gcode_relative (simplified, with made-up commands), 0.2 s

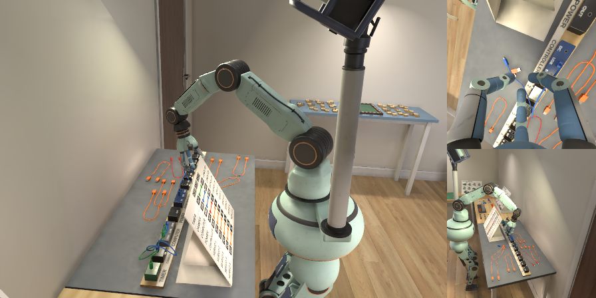R 429 -260 153, -33 13 -94, 94 -9 -34, 27, tips 0 -22 147, 18 11 147, -19 11 147. Base. Camera 217 1048 843, 6 -91 -41, -100 -8 4

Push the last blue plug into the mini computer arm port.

G91 G1 X-14.4 Y-7.8 Z-6.3 A7.5 B-0.3 C12.2 S27.2
